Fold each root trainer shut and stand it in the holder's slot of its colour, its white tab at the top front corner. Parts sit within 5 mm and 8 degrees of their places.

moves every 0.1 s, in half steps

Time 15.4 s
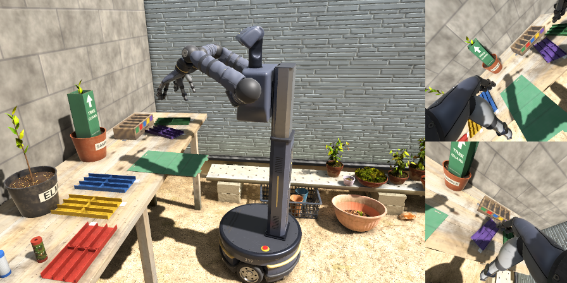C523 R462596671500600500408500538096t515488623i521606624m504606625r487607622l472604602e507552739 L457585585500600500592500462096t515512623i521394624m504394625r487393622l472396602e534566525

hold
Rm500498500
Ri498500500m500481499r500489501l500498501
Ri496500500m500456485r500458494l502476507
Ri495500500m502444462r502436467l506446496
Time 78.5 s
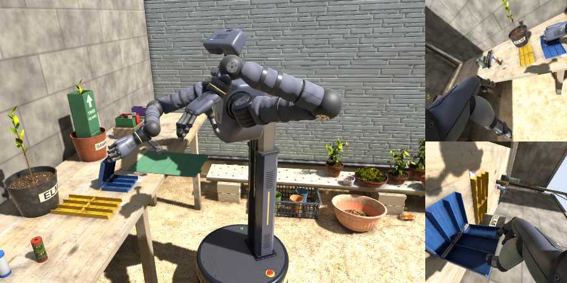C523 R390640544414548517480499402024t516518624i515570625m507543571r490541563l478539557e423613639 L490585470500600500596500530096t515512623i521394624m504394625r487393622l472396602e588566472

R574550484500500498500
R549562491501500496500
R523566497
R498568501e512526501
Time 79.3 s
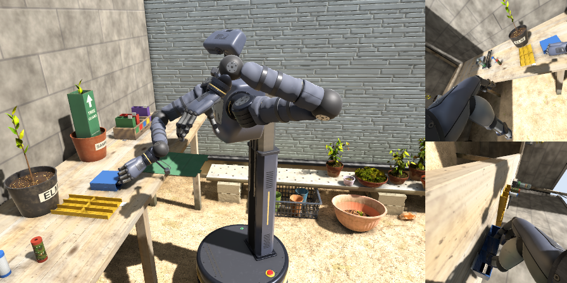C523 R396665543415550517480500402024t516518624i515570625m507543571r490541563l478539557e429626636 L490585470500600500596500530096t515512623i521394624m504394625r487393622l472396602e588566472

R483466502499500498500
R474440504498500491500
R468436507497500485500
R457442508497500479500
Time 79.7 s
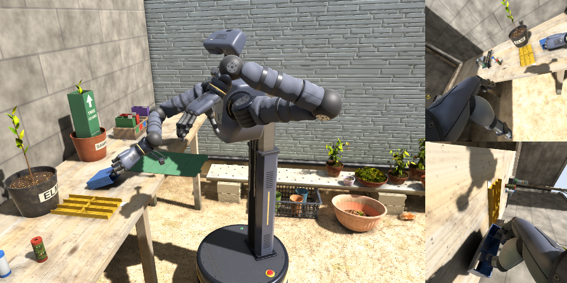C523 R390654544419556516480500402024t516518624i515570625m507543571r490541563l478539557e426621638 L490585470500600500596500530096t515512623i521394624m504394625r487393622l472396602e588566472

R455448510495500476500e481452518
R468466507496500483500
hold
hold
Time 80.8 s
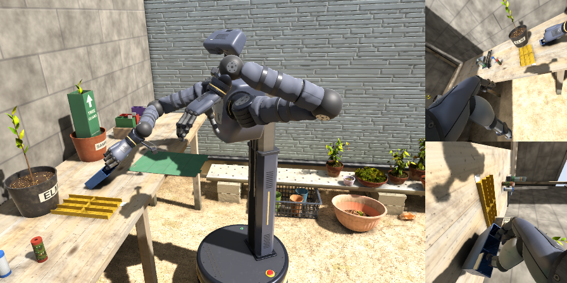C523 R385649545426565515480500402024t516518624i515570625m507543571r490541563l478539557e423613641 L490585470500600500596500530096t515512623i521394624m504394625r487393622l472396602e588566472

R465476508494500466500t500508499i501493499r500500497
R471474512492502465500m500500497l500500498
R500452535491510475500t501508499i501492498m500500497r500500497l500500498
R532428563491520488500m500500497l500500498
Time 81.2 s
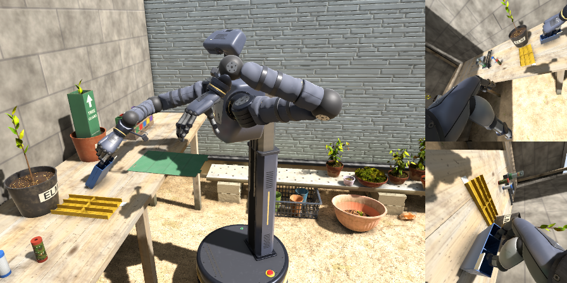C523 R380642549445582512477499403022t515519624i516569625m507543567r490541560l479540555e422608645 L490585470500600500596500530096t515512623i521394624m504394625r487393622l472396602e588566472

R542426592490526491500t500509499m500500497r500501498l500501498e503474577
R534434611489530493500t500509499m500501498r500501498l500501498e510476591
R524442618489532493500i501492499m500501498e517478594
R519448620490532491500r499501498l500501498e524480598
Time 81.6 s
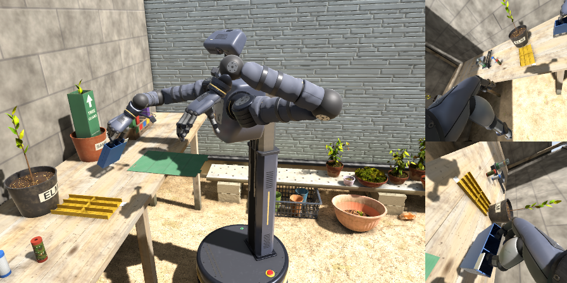C523 R387630567451586515460494408022t515519624i515569625m507544564r490542558l478541552e424603663 L490585470500600500596500530096t515512623i521394624m504394625r487393622l472396602e588566472

R516452623490532491500e533478598
R514454624490532491500e540474600
R512456626490532491500
R509458627490532491500
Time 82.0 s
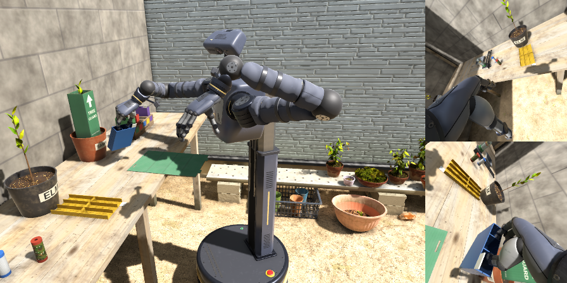C523 R392619596461590518438489422022t515520624i515570626m507544563r490542556l478542551e433598684 L490585470500600500596500529096t515512623i521394624m504394625r487393622l472396602e587566472

R505460628490532491500
R503462628490532491500
R503462628490532491500
R501464628490530491500
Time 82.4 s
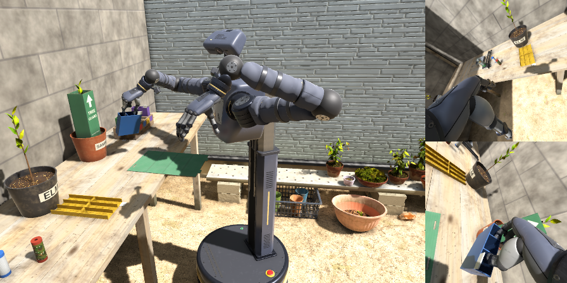C523 R393610624471594518421487440022t515520624i515570626m507544563r490542556l478542551e449593703 L490585470500600500596500529096t515512623i521394624m504394625r487393622l472396602e587566472

R499466627490530491500
R497468629490532491500
R493468628490532491500
R490470629490530491500
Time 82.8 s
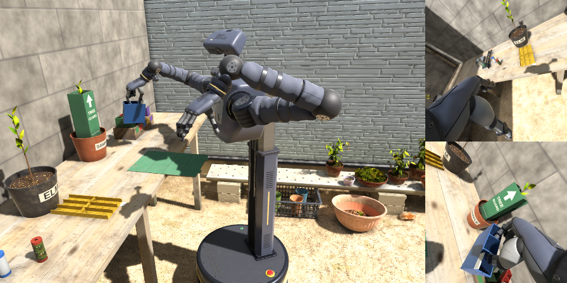C523 R394604651481597515409488460022t515520624i515570626m507544563r490542556l478542551e468587715 L490585470500600500596500529096t515512623i521394624m504394625r487393622l472396602e587566472

R488472629489530493500
R484474630489530493500
R480476629490530491500
R476480628490532491500
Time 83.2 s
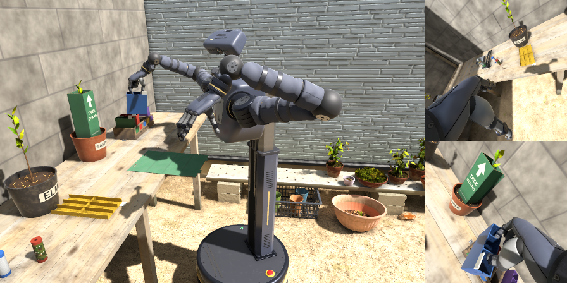C523 R392598675488599511403490479022t515520624i515570626m507544563r490542556l478542551e481583720 L490585470500600500596500529096t515512623i521394624m504394625r487393622l472396602e587566472

R470484629490532491500
R462488627489530493500
R451496622489530493500
R439506613490530491500
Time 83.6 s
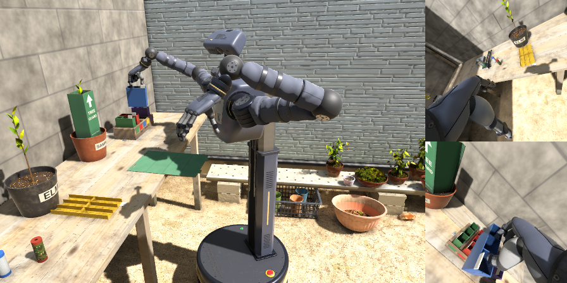C523 R385595702495600504400495503022t515520624i515570626m507544563r490542556l478542551e480584719 L490585470500600500596500529096t515512623i521394624m504394625r487393622l472396602e587566472

R427518586494526492500
R425526556495520495500e425516470
R451518525e454508479
Re483502492
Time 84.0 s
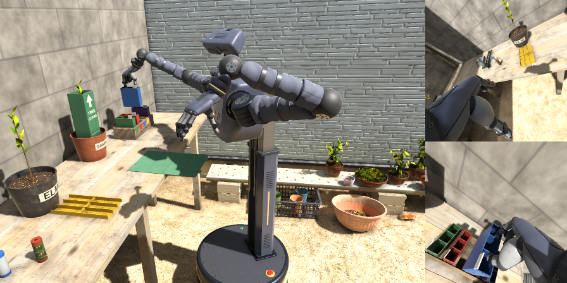C523 R371600720501600497402502520022t515520624i515570626m507544563r490542556l478542551e466587714 L489585470500600500596500530096t515512623i521394624m504394625r487393622l472396602e588565472

hold
hold
hold
R496502499
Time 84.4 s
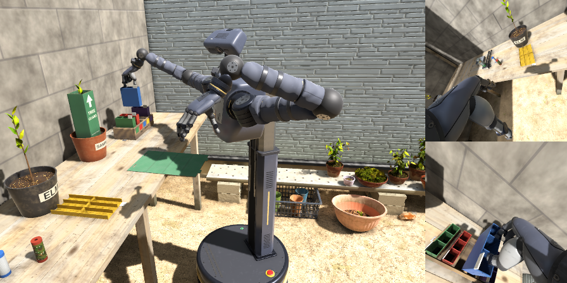C523 R371599719500600498402501520022t515520624i515570626m507544563r490542556l478542551e466587714 L490585470500600500596500530096t515512623i521394624m504394625r487393622l472396602e588566472

R496502499498502501500
R498504500493502503500
R500520500491500502500
R500546500t502508499i501491498m500501499r500501500
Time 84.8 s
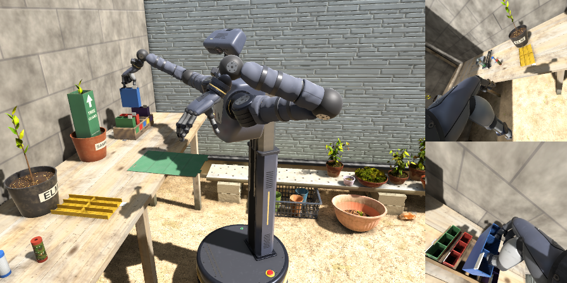C523 R371601719499600494402500521022t515520624i515570626m507544563r490542556l478542551e467587715 L490585470500600500596500530096t515512623i521394624m504394625r487393622l472396602e588566472

R498564500
R500568500
R500568500
R500568500
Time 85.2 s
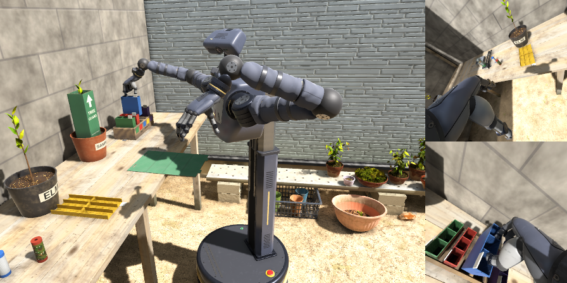C523 R370615719499600494402501520023t516519624i515569625m507545562r490543556l478542551e472586717 L490585470500600500596500530096t515512623i521394624m504394625r487393622l472396602e588566472

R500562500
R500550498
R502544500e507504504
R502548500e508504502
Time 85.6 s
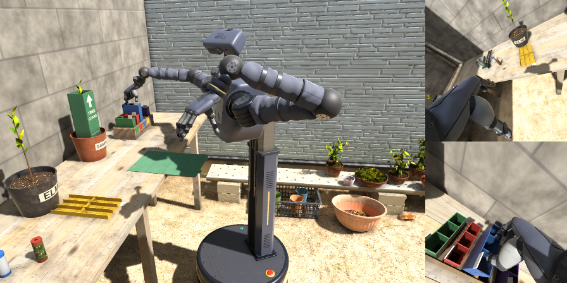C523 R370627719499600494402501520023t516519624i515569625m507545562r490543556l478542551e474586718 L490585470500600500596500530096t515512623i521394624m504394625r487393622l472396602e588566472

R500552500e504504501
R500548500t500509499e502500500
R500542500e502502500
R500530500e500502500
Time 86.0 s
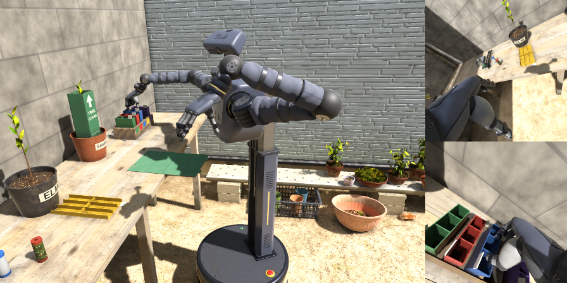C523 R370638719499600494402500520023t516519624i515569625m507545562r490543556l478542551e475587718 L490585470500600500596500530096t515512623i521394624m504394625r487393622l472396602e587566472

R500518498e500502500
Re502500500
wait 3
R500500500t500504499i501496499
R500498500t500501500i500500501
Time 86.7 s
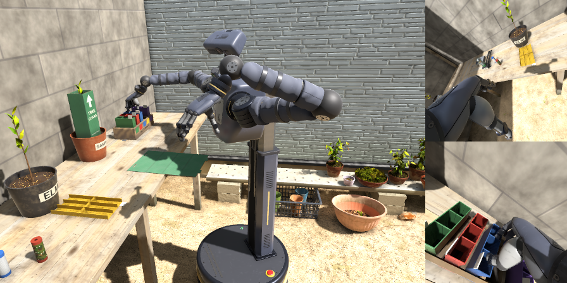C523 R371640719499600493402500520023t516519624i515570625m507545562r490543556l478542551e475587718 L490585470500600500596500530096t515512623i521394624m504394625r487393622l472396602e587566472

R498492500t500498500i500501500
R498484500t500497500i500502500
R500468500t500496500i500503499
R507454496t500493500i500510500m500499503r500499502l500499501
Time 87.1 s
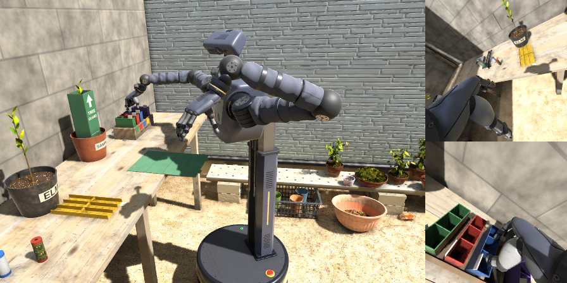C523 R370636719499600494402501520027t516516624i515572626m507545562r490543556l478542551e475587718 L490585470500600500596500530096t515512623i521394624m504394625r487393622l472396602e587566472

R534444471503494503500t500486500i500517500m500499506r500500504l501497503
R561442440507486504500t500479500i500523500r500499504l500499504
R567454409511478505500t500479499i500525498m499500506r500498507l501499503
R554472385511474507500t499484498m499500506l500501504
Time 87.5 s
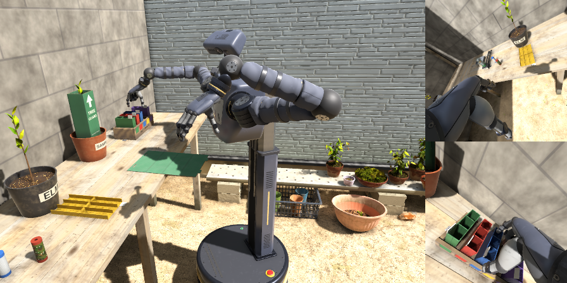C523 R378626711497600497401498514054t516500625i515593626m507544568r490542560l478540554e485580720 L490585470500600500596500529096t515512623i521394624m504394625r487393622l472396602e587566472

R535488375511474505500m500499505l501499505
R524498372511472505500t500496499r500500502
R518506371511472505500
R514508370511472505500m500500501r500500501
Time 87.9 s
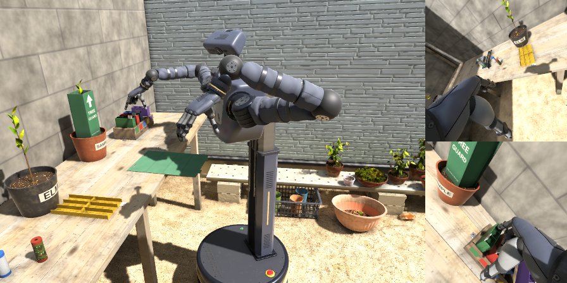C523 R386624681492599507401493491072t515487623i515605624m507543574r490540565l479539559e484580720 L490585470500600500596500530096t515512623i521394624m504394625r487393622l472396602e587566472

R510510369513472507500
R506514370513474507500
R501518371511474505500
R497518372511472505500e412562457
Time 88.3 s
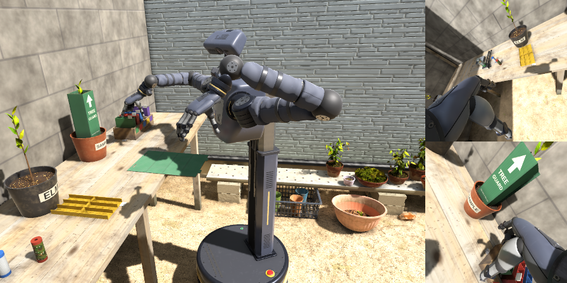C523 R386626653485598514405490471072t515487623i515605624m506543574r490540566l479539559e468591715 L490585470500600500596500530096t515512623i521394624m504394625r487393622l472396602e587566472

R495520372513472507500
R493520371513472507500
R493524371513474507500
R488524374513474507500
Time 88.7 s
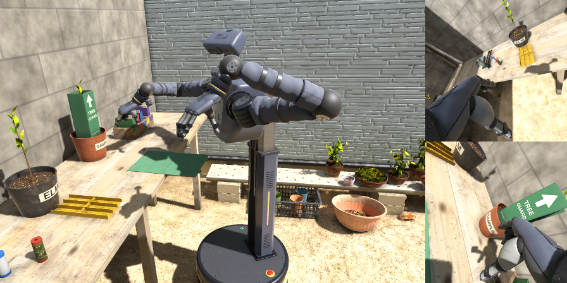C523 R384631626478595519413490451072t515487623i515605624m506543574r490540566l479539559e448604701 L490585470500600500596500530096t515512623i521394624m504394625r487393622l472396602e587566472

R486524376511472507500e429540409
R482526375511472507500e434530403
R480526376513474507500e441524400
R477528378513474507500e450520398
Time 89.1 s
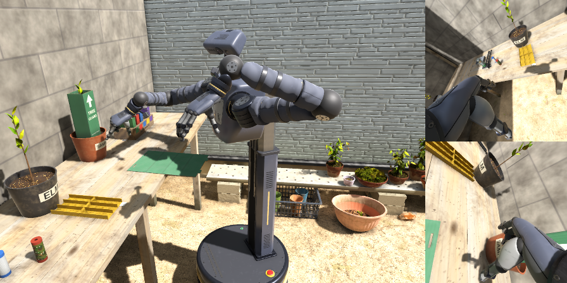C523 R380636599469592523425491434072t515487623i515605624m506543574r490540566l479539559e434611680 L490585470500600500596500530096t515512623i521394624m504394625r487393622l472396602e587566472

R471530378513472507500
R466530381511472507500
R457530385511472507500
R445532393511472507500
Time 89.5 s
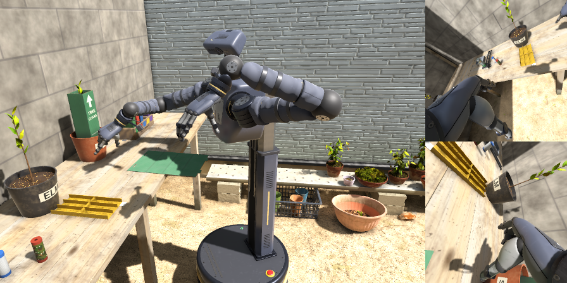C523 R372642574461589525441496420072t515487623i515605624m506543574r490540566l479539559e426614658 L490585470500600500596500530096t515512623i521394624m504394625r487393622l472396602e587566472

R426530413511472507500
R414526437511474507500
R439516469507484506500
R475506492
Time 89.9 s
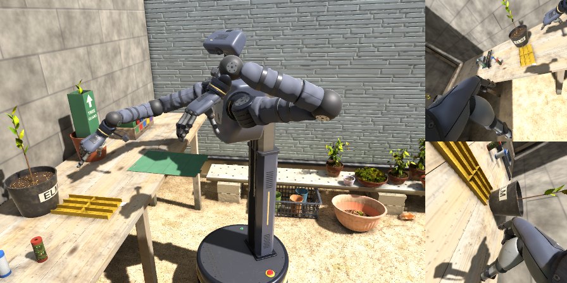C523 R358647559454585525455501411072t515487623i515605624m506543574r490540566l479539559e423612641 L490585470500600500596500530096t515512623i521394624m504394625r487393622l472396602e587566472

hold
hold
hold
hold
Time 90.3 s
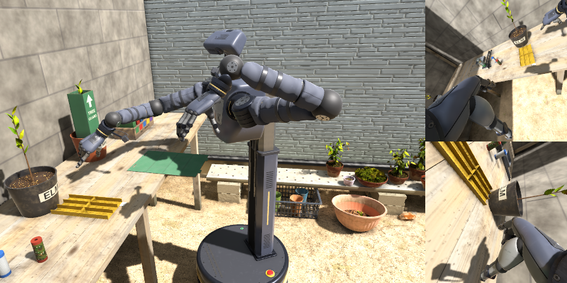C523 R357648559452585524455500410072t515487623i515605624m506543574r490540566l479539559e423612641 L490585470500600500596500530096t515512623i521394624m504394625r487393622l472396602e587566472

hold
R498500501
hold
hold
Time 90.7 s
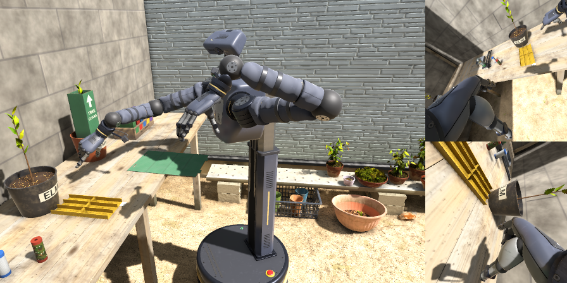C523 R356648559452585524455500411072t515487623i515605624m506543574r490540566l479539559e423613641 L490585470500600500596500530096t515512623i521394624m504394625r487393622l472396602e587566472

hold
B500500505
B500500518
R502500499 L502500500 B500500536
L504500499 B500500552
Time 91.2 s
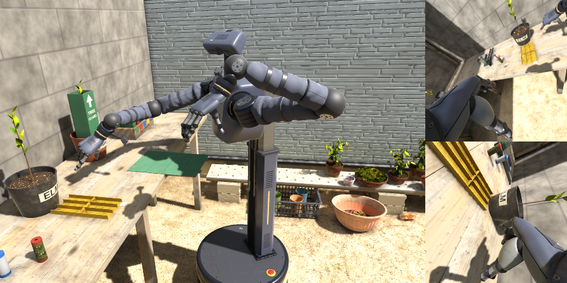C523 R358648551451585521460500408072t515487623i515605624m506543574r490540566l479539559e421613636 L496585468500600500594500534096t515512623i521394624m504394625r487393622l472396602e593566475

R503498495 L505500497 B500500561
R503498497 L505500497 B500500561
B500500553
B500500539
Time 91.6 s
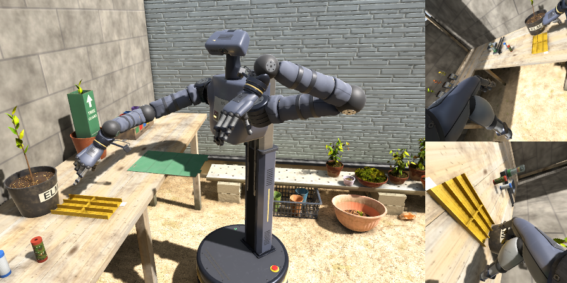C523 R368648519448585513476500403072t515487623i515605624m506543574r490540566l479539559e415613615 L519585462500600500587500550096t515512623i521394624m504394625r487393622l472396602e613566487

R497500503 B500500521
L495500503
R495502505
L496500501
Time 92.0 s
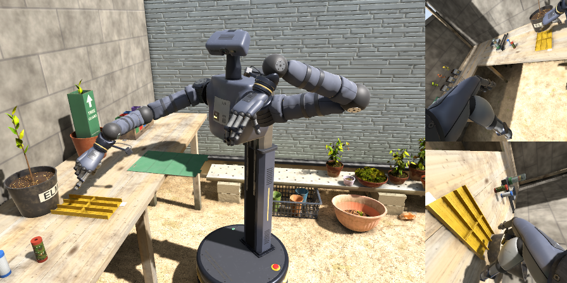C523 R371648514448585511480500402072t515487623i515605624m506543574r490540566l479539559e414612610 L523585462500600500585500553096t515512623i521394624m504394625r487393622l472396602e617566490

R500500502
hold
hold
hold
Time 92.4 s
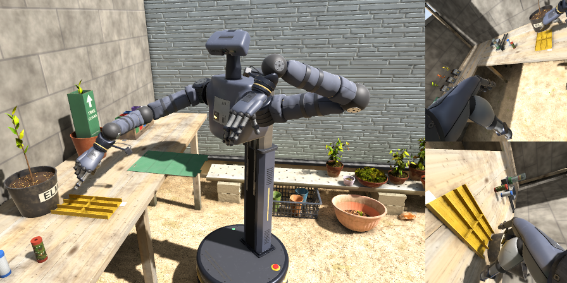C523 R370648514448585511480500402072t515487623i515605624m506543574r490540566l479539559e414613611 L523585462500600500585500553096t515512623i521394624m504394625r487393622l472396602e616566490

R497502497t500503501i500499500
R480516481t500515502i500491502
R462532462t500517501i500489501
R459544457i500485501
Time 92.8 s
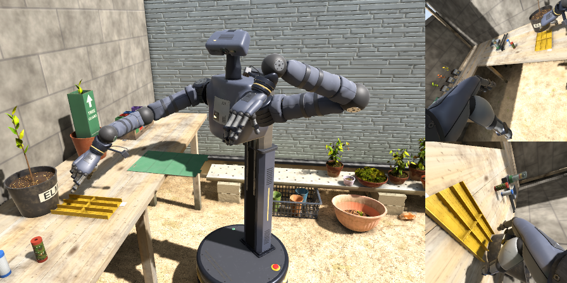C523 R366651510448585511480500402056t515499625i515598625m506543574r490540566l479539559e415613605 L523585462500600500585500553096t515512623i521394624m504394625r487393622l472396602e616566490

R464546463t500510500i500488500
R475546476t500514500i500488500
R485542486t500514500i500488500
R493540494t500512500i500488500
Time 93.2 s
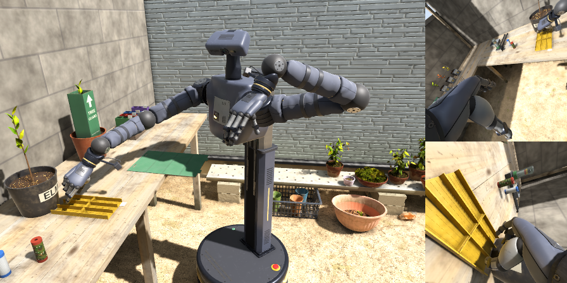C523 R360661505448585511480501402033t515515624i515582625m506543574r490540566l479539559e420614596 L523585462500600500585500553096t515512623i521394624m504394625r487393622l472396602e616566490

R499534498t500509500i500488500
R500528500t500508500i500488500
R500522500t500508500i500495500
R504516499t500499499i500498499m500500499r500500499
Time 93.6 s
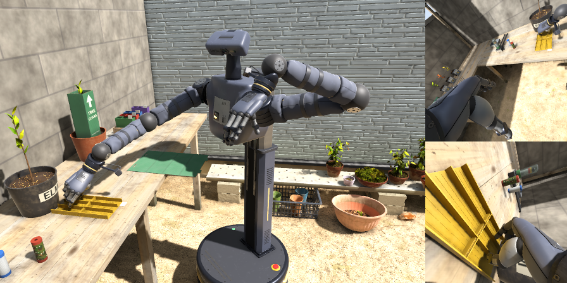C523 R360666504448585511480500402021t514521625i515572626m506543574r490540566l479539559e421617595 L523585462500600500585500553096t515512623i521394624m504394625r487393622l472396602e616566490

R511510498t502500499m500500498r500500498l500500499
R530504495m500500497l500500498
R549500493t502503500i501497500r500501498
R558500489498500500500
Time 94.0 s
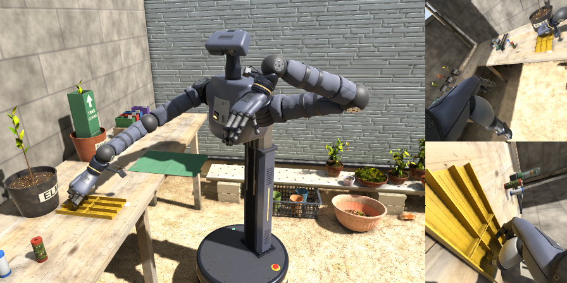C523 R366668503448585511480500402023t515520624i515572625m506544572r490540564l479539558e421619596 L523585462500600500585500553096t515512623i521394624m504394625r487393622l472396602e616566490

R554500490
R534500496
hold
hold
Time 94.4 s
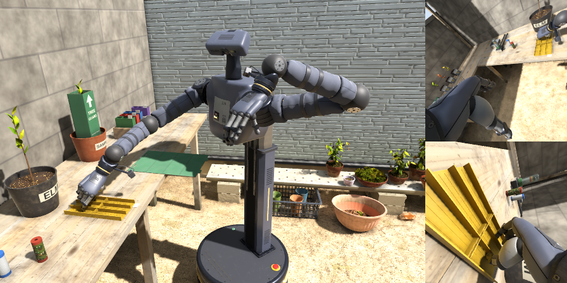C523 R374668502448585510480499402022t516520624i515572625m506543571r490541563l479539557e422621598 L523585462500600500585500553096t515512623i521394624m504394625r487393622l472396602e616566490

hold
R500498500t500502500i500498500m500500499r500500499l500501499
R496496499t500501500i500499500l500500499
R479486503t500499500i500501500m500500501r500500501l500500501
R459476509t500498500i500502500m500500501r500500501l500499501e488474499
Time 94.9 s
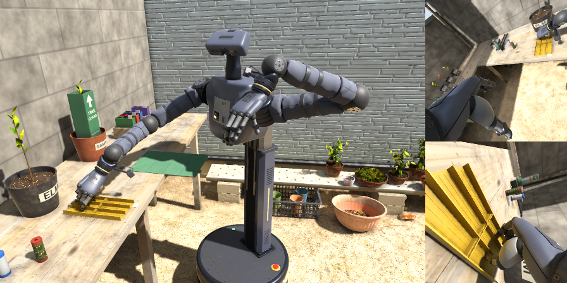C523 R372667502448585510480500402023t516520625i515573626m506543571r490541563l478539557e421620598 L523585462500600500585500553096t515512623i521394624m504394625r487393622l472396602e616566490

R439474515500502500500t500496500i500504500
R435476516t500495500i500505500
R459486509t500488500i500512500m500500501r500500501l501500501
R485494503t500487500i500514500m500500502
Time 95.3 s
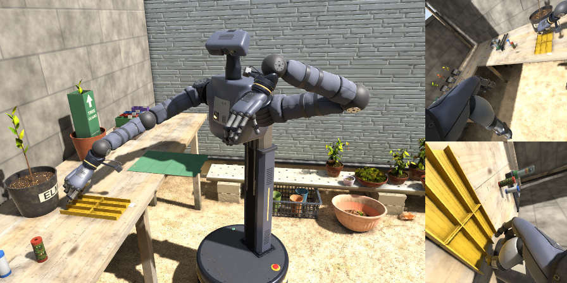C523 R361662505448585511479500402029t515516625i515577626m506543572r490541564l478539558e420615597 L523585462500600500585500553096t515512623i521394624m504394625r487393622l472396602e616566490

Rr500500502
Rl500500501
Rm500500501r500499501
hold
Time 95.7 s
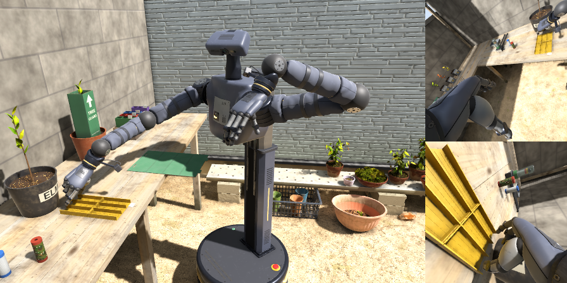C523 R360662505448585511479500402048t516504625i515590626m506543574r490540566l478539559e420615596 L523585462500600500585500553096t515512623i521394624m504394625r487393622l472396602e616566490

R498502501503500513500
R496502501508502535500
R493504503510502545500
R487506503508500543500
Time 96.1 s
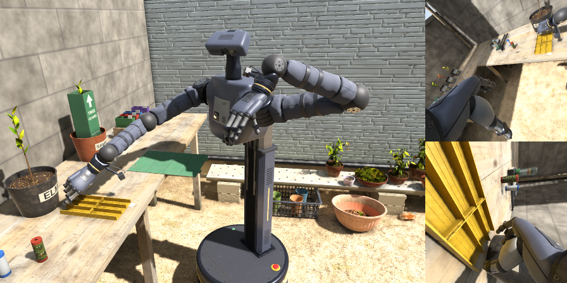C523 R358662505430569516478500402048t516504625i515590626m506543574r490540566l478539559e420617597 L523585462500600500585500553096t515512623i521394624m504394625r487393622l472396602e616566490

R485508505505500530500
R491504502503500515500
hold
hold
hold
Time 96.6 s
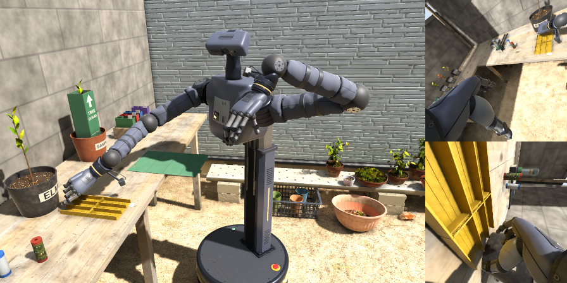C523 R356662506423562517478500402048t516504625i515590626m506543574r490540566l478539559e421619597 L523585462500600500585500553096t515512623i521394624m504394625r487393622l472396602e616566490

hold
R500500500
hold
R502498500
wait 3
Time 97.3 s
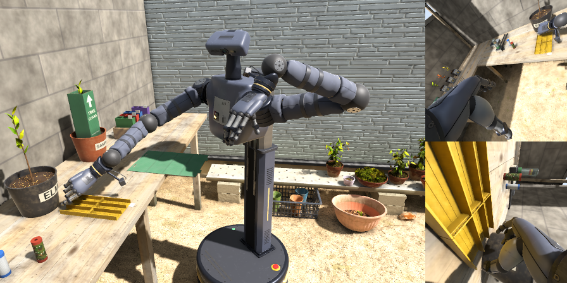C523 R357662506423562517478500402048t516504625i515590626m506543574r490540566l478539559e421619597 L523585462500600500585500553096t515512623i521394624m504394625r487393622l472396602e616566490

R498514500t500508500i500493500
R498528500t500511500i500489500
R500532500t500511500i500489500
R500524500t500510500i500489500
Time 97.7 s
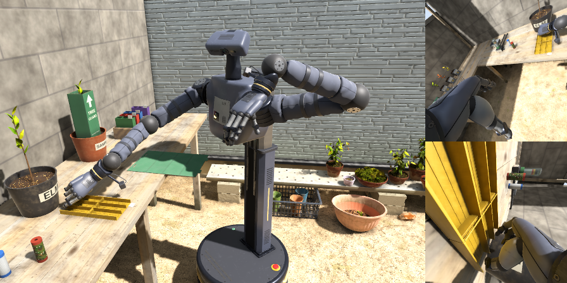C523 R356667506423562517478500402034t516513625i515580626m506543574r490540566l478539559e422621596 L523585462500600500585500553096t515512623i521394624m504394625r487393622l472396602e616566490

R500512500t500509500i500488500
Rt500509500i500488500
R500500500t500509500i500494500
Rt500501499i500496499
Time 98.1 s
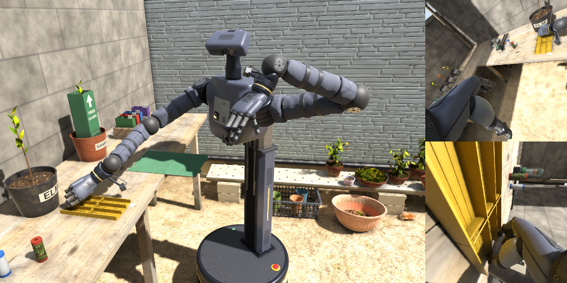C523 R356668506423562517478500402022t515520625i515571626m506543574r490540566l478539559e423621595 L523585462500600500585500553096t515512623i521394624m504394625r487393622l472396602e616566490

R500496500m500500498r500500499l501501499
R500478500499500494500m500500497r500501498l501501498
R498456501497500485500
R500434500493502468500m500500498r500501498l500500498
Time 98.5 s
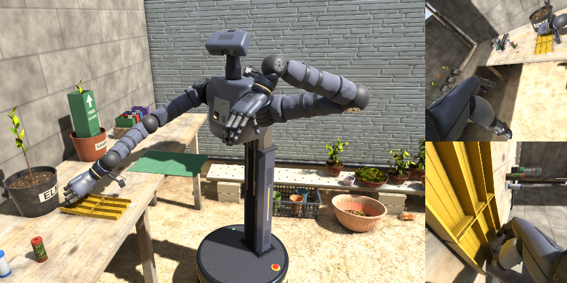C523 R356665506425564517478500402023t515518624i515570626m507543572r490540564l479540558e421619596 L523585462500600500585500553096t515512623i521394624m504394625r487393622l472396602e616566490

R508422500490502448500
R519416496485500439500
R528424494486500437500
R535434492487500440500
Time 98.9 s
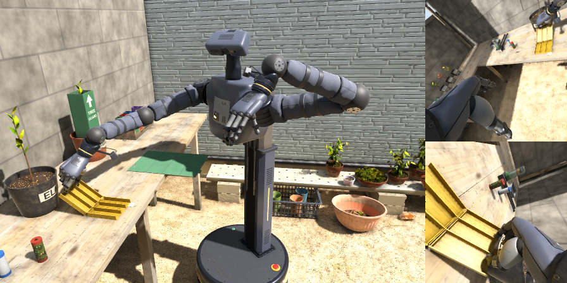C523 R361648505458590510477500403023t515518624i515570625m507543571r490541563l479539557e418609596 L523585462500600500585500553096t515512623i521394624m504394625r487393622l472396602e616566490

R542444489489498450500
R547460491498500491500e492486508
R552474490508500535500e488498526
R556484490512500556500
